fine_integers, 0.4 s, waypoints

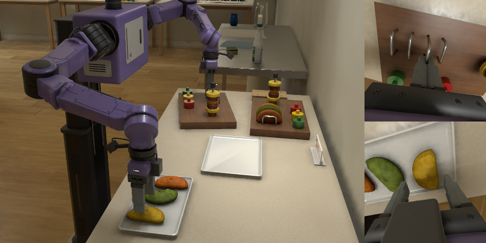R 371 -634 61, 0 0 -100, 1 -100 0, 71. L 390 220 100, 1 -1 -100, 27 -96 1, 5. Base. Camera 672 -1480 649, -21 90 -39, 97 23 1
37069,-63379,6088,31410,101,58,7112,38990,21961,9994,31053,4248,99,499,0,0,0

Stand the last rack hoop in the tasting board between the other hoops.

37075,-63367,6112,31404,106,58,7111,39012,21962,8896,31146,4252,226,0,-7,0,0
